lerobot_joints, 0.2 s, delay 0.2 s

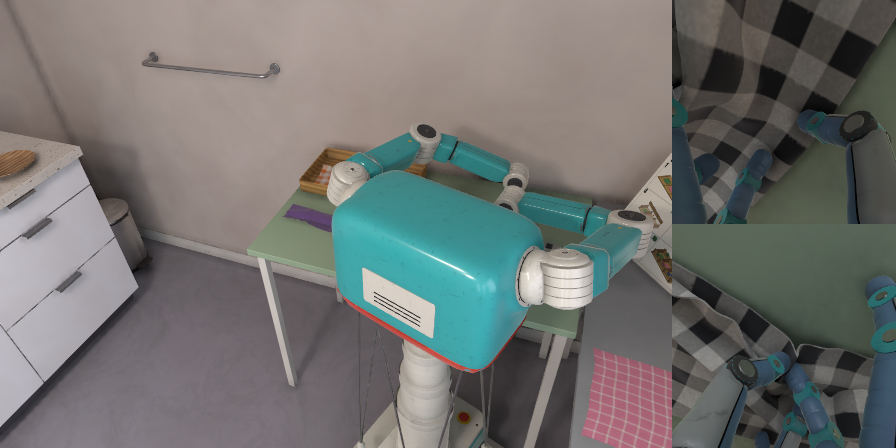R joints 76 25 -79 104 70 -84 5, 373 -22 29, 8 1 -100, 1 100 1, 0, tips 0 -3 123, 75 0 122, 0 8 123, -75 0 122. L joints 88 20 -92 73 95 -70 -18, 478 19 19, -2 -1 -100, -6 100 -1, 31, tips 0 23 123, 95 0 110, 0 -22 123, -94 0 110. Torso joints 421. Base. Camera -736 -462 1095, 55 56 -62, 66 -75 -9
{"right_j1.pos": 75.5, "right_j2.pos": 24.8, "right_j3.pos": -79.4, "right_j4.pos": 104.4, "right_j5.pos": 70.2, "right_j6.pos": -84.3, "right_j7.pos": 5.5, "right_grip.pos": 0, "right_thumb_x.pos": 0.0, "right_thumb_y.pos": -2.9, "right_thumb_z.pos": 122.9, "right_index_x.pos": 75.1, "right_index_y.pos": 0.0, "right_index_z.pos": 121.9, "right_middle_x.pos": 0.0, "right_middle_y.pos": 8.3, "right_middle_z.pos": 123.5, "right_ring_x.pos": -75.2, "right_ring_y.pos": 0.0, "right_ring_z.pos": 122.1, "left_j1.pos": 87.8, "left_j2.pos": 19.6, "left_j3.pos": -92.4, "left_j4.pos": 72.5, "left_j5.pos": 94.5, "left_j6.pos": -69.9, "left_j7.pos": -17.7, "left_grip.pos": 25, "left_thumb_x.pos": 0.0, "left_thumb_y.pos": 22.5, "left_thumb_z.pos": 123.4, "left_index_x.pos": 94.8, "left_index_y.pos": 0.0, "left_index_z.pos": 109.8, "left_middle_x.pos": 0.0, "left_middle_y.pos": -22.2, "left_middle_z.pos": 123.3, "left_ring_x.pos": -94.3, "left_ring_y.pos": 0.0, "left_ring_z.pos": 110.3, "t1.pos": 421.2, "forward.pos": 0.0, "left.pos": 0.0, "turn_left.pos": 0.0}

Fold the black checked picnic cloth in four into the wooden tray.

{"right_j1.pos": 75.5, "right_j2.pos": 24.8, "right_j3.pos": -79.4, "right_j4.pos": 104.5, "right_j5.pos": 70.2, "right_j6.pos": -84.3, "right_j7.pos": 5.5, "right_grip.pos": 0, "right_thumb_x.pos": 0.0, "right_thumb_y.pos": 19.3, "right_thumb_z.pos": 106.6, "right_index_x.pos": 75.9, "right_index_y.pos": 0.0, "right_index_z.pos": 122.1, "right_middle_x.pos": 0.0, "right_middle_y.pos": -23.6, "right_middle_z.pos": 98.4, "right_ring_x.pos": -75.1, "right_ring_y.pos": 0.0, "right_ring_z.pos": 122.2, "left_j1.pos": 87.5, "left_j2.pos": 19.5, "left_j3.pos": -92.6, "left_j4.pos": 72.4, "left_j5.pos": 94.2, "left_j6.pos": -69.6, "left_j7.pos": -17.6, "left_grip.pos": 25, "left_thumb_x.pos": 0.0, "left_thumb_y.pos": 22.4, "left_thumb_z.pos": 123.7, "left_index_x.pos": 96.7, "left_index_y.pos": 0.0, "left_index_z.pos": 108.7, "left_middle_x.pos": 0.0, "left_middle_y.pos": -22.5, "left_middle_z.pos": 123.4, "left_ring_x.pos": -97.2, "left_ring_y.pos": 0.0, "left_ring_z.pos": 107.3, "t1.pos": 421.1, "forward.pos": 0.0, "left.pos": 0.0, "turn_left.pos": 0.0}
